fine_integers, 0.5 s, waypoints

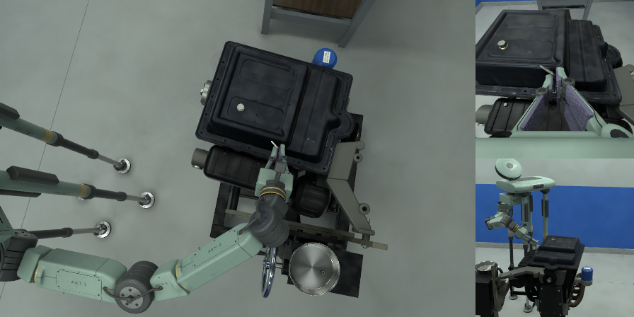R 403 733 1024, -55 58 -60, 73 68 -2, 4. Camera 476 552 1885, -14 9 -99, 56 83 0
40329,73265,102408,-9043,-20546,-4316,398

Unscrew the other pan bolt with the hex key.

40349,73365,103398,-8179,-20814,-4069,0
